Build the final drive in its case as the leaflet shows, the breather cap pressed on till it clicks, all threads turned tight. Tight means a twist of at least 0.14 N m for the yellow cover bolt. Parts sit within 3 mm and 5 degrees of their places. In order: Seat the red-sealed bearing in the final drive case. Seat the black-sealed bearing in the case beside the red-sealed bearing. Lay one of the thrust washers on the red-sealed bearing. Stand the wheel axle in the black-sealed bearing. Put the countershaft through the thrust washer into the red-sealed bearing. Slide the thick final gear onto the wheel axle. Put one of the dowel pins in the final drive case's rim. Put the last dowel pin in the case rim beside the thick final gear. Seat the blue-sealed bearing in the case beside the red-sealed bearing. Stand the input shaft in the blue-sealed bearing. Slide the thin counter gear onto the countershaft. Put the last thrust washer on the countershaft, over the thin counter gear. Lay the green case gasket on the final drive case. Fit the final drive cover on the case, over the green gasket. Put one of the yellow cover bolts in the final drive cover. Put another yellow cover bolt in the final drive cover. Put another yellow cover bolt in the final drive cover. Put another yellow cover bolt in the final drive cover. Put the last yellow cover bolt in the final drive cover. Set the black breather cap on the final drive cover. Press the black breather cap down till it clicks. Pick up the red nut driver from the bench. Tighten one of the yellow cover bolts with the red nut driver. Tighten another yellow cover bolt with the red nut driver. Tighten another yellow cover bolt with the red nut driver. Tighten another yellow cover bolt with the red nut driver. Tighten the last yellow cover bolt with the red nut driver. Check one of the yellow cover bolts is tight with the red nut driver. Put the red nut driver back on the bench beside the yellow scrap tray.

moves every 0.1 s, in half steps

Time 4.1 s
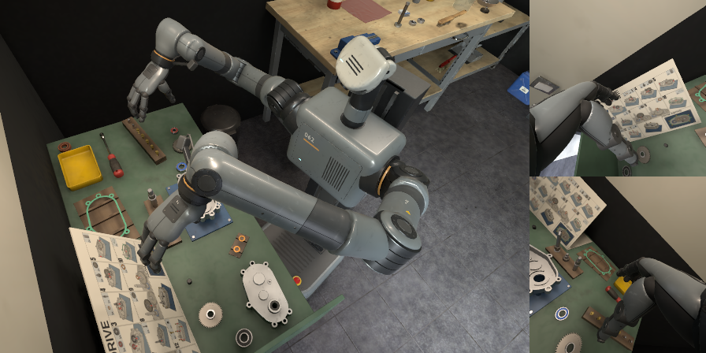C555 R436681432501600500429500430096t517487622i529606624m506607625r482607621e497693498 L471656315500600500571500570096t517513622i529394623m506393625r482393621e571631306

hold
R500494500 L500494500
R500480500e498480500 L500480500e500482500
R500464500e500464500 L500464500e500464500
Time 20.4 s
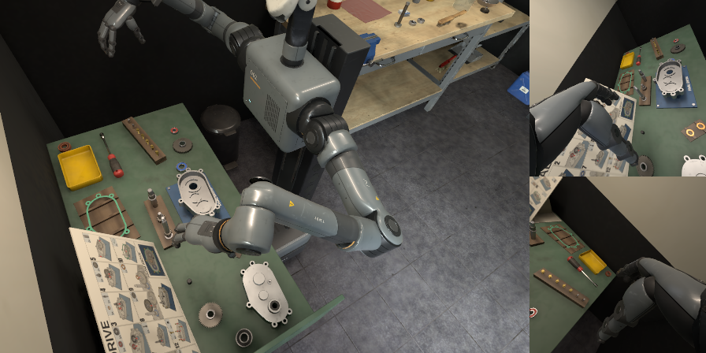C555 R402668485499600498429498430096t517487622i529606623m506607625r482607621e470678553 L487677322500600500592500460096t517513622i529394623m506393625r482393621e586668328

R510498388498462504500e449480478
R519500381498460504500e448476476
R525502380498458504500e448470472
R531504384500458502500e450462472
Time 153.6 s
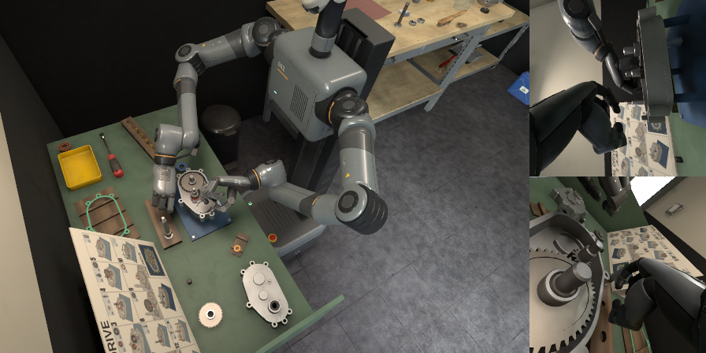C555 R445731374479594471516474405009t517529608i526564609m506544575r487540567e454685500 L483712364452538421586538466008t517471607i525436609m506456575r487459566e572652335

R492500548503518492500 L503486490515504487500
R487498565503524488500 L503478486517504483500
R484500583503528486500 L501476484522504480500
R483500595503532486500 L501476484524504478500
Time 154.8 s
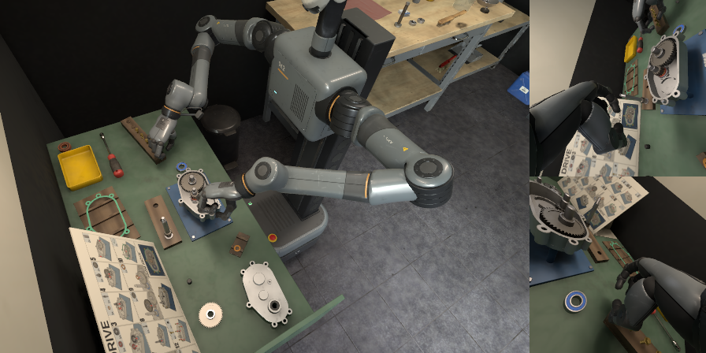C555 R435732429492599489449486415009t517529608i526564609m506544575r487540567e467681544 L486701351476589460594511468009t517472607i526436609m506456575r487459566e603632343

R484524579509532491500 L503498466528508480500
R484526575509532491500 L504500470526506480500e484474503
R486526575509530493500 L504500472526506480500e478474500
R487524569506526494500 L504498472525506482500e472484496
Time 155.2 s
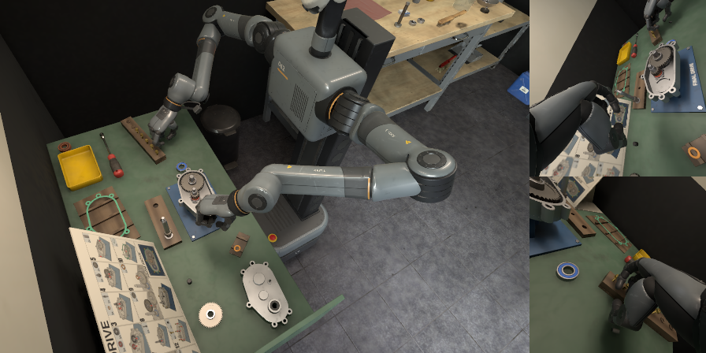C555 R432737447497600496429495429009t517529608i526564609m506544575r487540567e473676553 L487701344487597480593505464009t517472607i526436609m506456575r487459566e600628343

R490522559506522494500 L504500476525508482500e468490494
R491516545506518494500 L503500480523508484500
R494512532504514496500 L501500486519506485500
R497506518 L501500488513504489500
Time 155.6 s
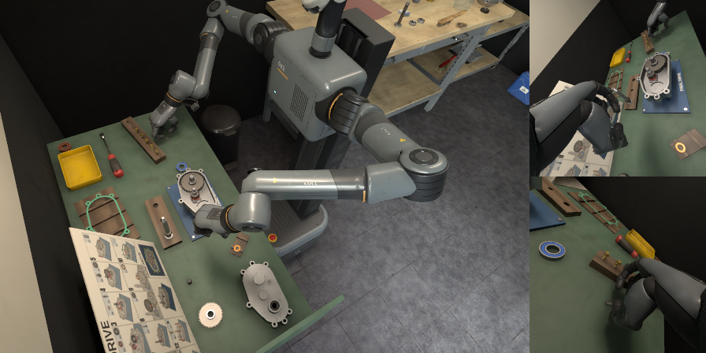C555 R430741457500600500420500440009t517529608i526564609m506544575r487540567e476672557 L488701341498600497592501460009t517472607i526436609m506456575r487459566e594626342

R499502508 L503500486508502495500
L503500490
hold
hold
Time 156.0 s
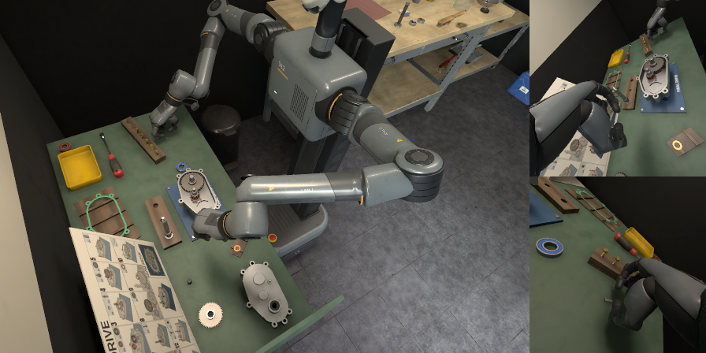C555 R429741458500600500420500440009t517529608i526564609m506544575r487540567e476672557 L488701339500600501591500459009t517472607i526436609m506456575r487459566e592626341

hold
R500512500498500502500t500501500i500499500
R500522500
R502524500496500502500
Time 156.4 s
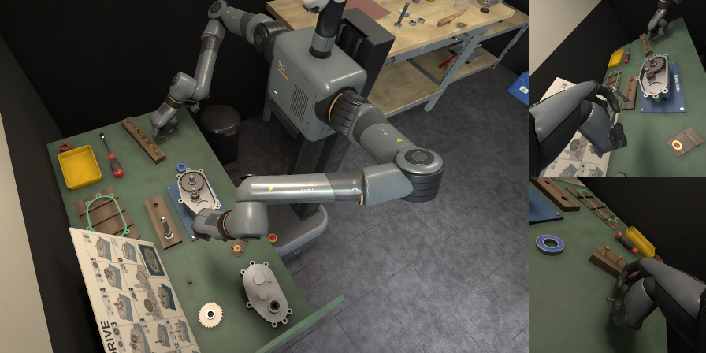C555 R429744458499600499420499440008t517529608i525563609m506544575r487540567e477674557 L488701339500600501591500459009t517472607i526436609m506456575r487459566e592626341

R502522500
R500520500498500502500
R500516500
R500514502
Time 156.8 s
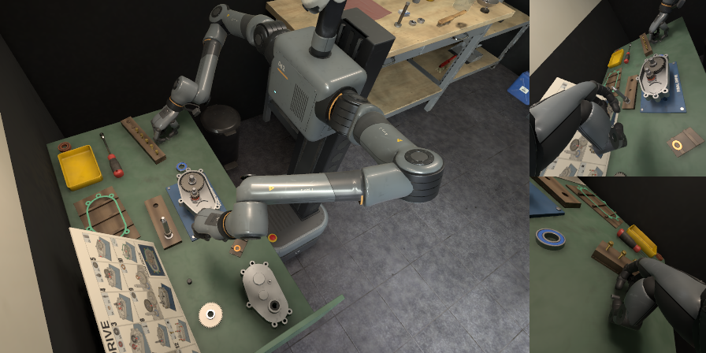C555 R430748458498600497420497440008t517529608i525563609m506544575r487540567e478677557 L488701339500600501591500459009t517472607i526436609m506456575r487459566e592626341

R500510500
R500506500
hold
Rt500501500i500498500
Rt500503500i500495500
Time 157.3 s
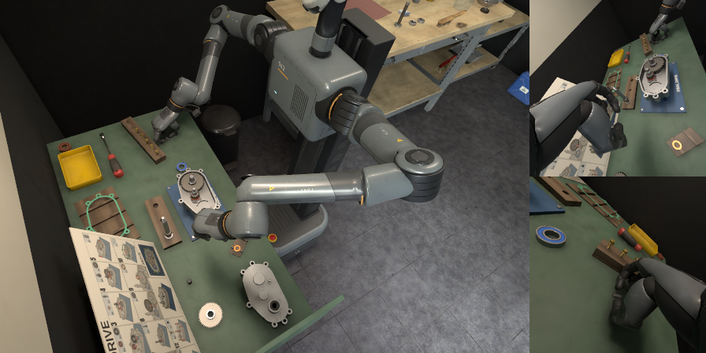C555 R430749458498600497420497440007t517530607i525563609m506544575r487540567e479678557 L488701339500600501591500459009t517472607i526436609m506456575r487459566e592626341

hold
Rt500503500i500495500
Rt500503500i500495500
Ri500495500
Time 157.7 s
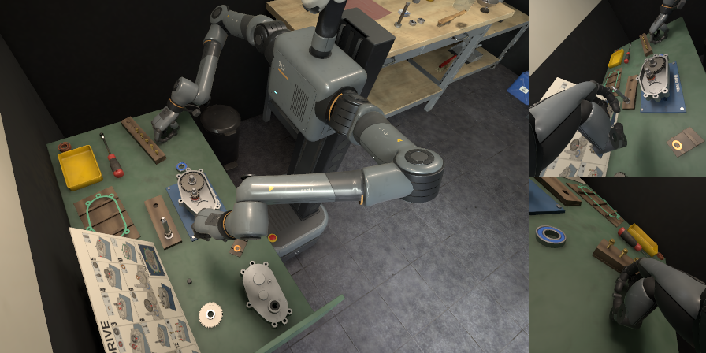C555 R430749458498600497420497440001t518533607i525557609m506544575r487540567e479678557 L488701339500600501591500459009t517472607i526436609m506456575r487459566e592626341

Rt500503500i500495500
Rt500503500i500495500
Rt500499500i500499499
Rt500500499m500500498r500500498
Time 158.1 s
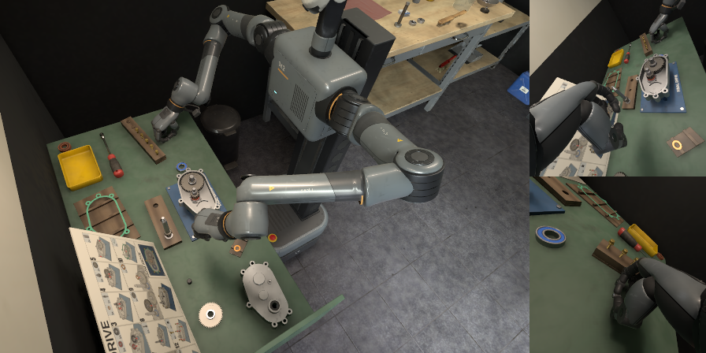C555 R430749458498600497420497440000t517535607i524553609m506544575r487540567e479678557 L488701339500600501591500459009t517472607i526436609m506456575r487459566e592626341

hold
Rt500502500i500498500m500500497r500500497
R500498500i500498500
R500490498
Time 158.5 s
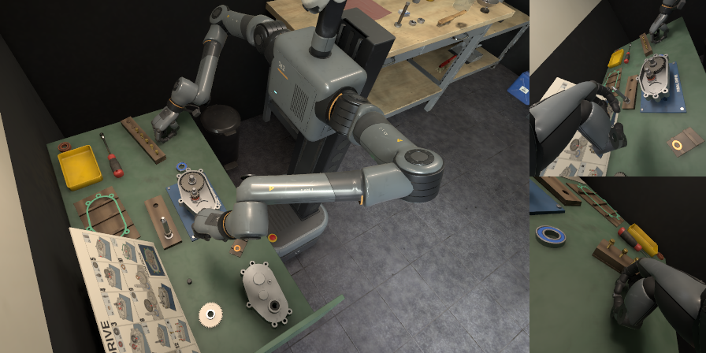C555 R430749458498600497420497440000t517535607i524553609m506544572r487540564e479678557 L488701339500600501591500459009t517472607i526436609m506456575r487459566e592626341

R502482496r500501499
R503470486i500498499
R504460476
R505448464
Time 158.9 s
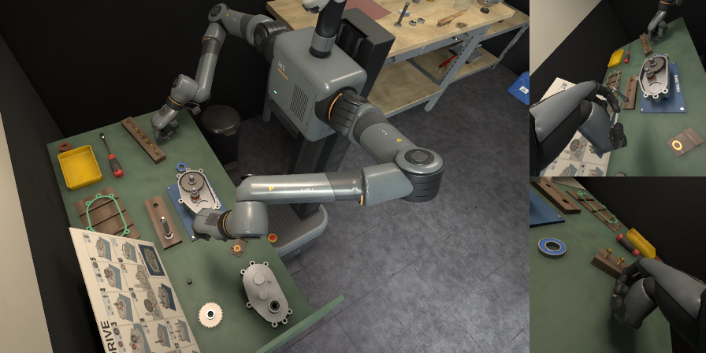C555 R430743455498600497420497441000t517535607i524553609m506544572r487541563e477677556 L488701339500600501591500459009t517472607i526436609m506456575r487459566e592626341

R508440452
R505450430e461524453
R501468412e453544430
R495488401
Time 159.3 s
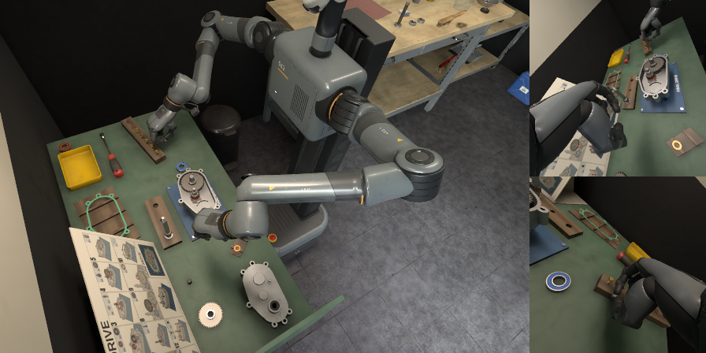C555 R431733441498600497420497441000t517535608i524553609m506544572r487541563e469682546 L488701339500600500591500459009t517472607i526436609m506456575r487459566e592626341

R494502395
R494506395500502500500
R494506399502506498500
R495506409504516494500
